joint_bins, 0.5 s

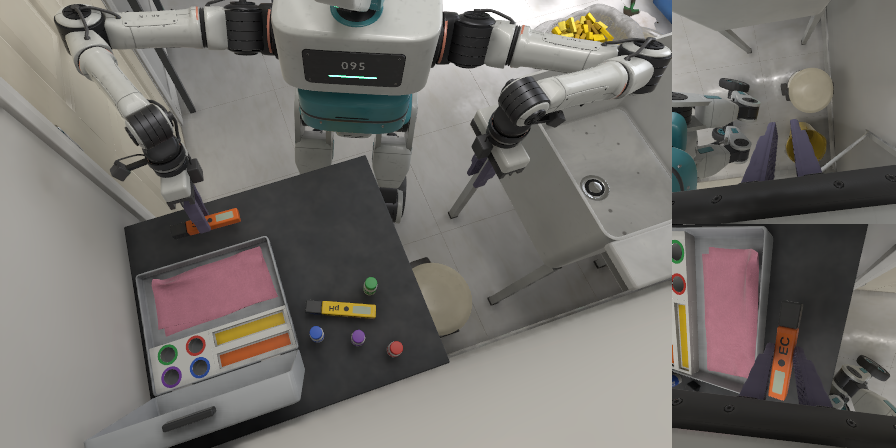R joints 128 72 -115 119 -82 79 114, 438 -304 72, 27 11 -96, -89 -35 -29, 29. L joints 118 73 -91 133 -67 103 -5, 297 284 94, 0 0 -100, 92 39 0, 20. Torso joints 264. Base. Camera 751 29 921, -36 -5 -93, -8 100 -2

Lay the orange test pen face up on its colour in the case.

107 49 134 49 149 109 118 41 128 128 128 129 128 128 128 40 129 128 128 128
